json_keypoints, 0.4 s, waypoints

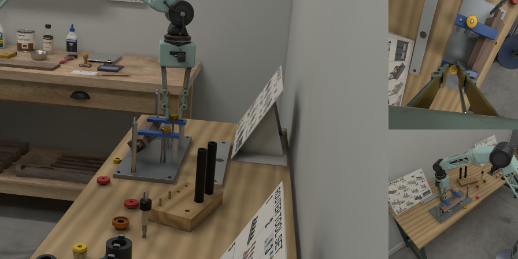R 882 -27 997, 0 -1 -100, -98 19 0, 31. Camera 386 -1908 1558, 28 91 -30, 96 -27 6
{"arm": {"points": [881.7, -26.5, 1116.6, 906.6, -32.0, 996.7, 856.8, -22.4, 996.6]}}

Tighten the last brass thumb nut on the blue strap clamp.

{"arm": {"points": [881.0, -26.3, 1116.6, 888.3, -34.4, 996.6, 873.9, -18.5, 996.6]}}
